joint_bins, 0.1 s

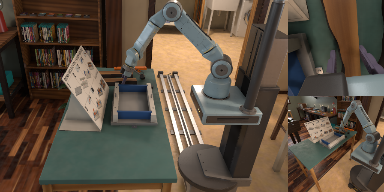R joints 16 43 2 108 23 14 -49, 606 -117 820, 34 4 -94, 9 -100 -1, 50. Torso joints 478. Base. Camera 598 1338 1555, -7 -87 -49, -100 6 5

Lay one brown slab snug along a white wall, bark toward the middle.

128 128 128 128 128 128 128 114 128 128 128 128
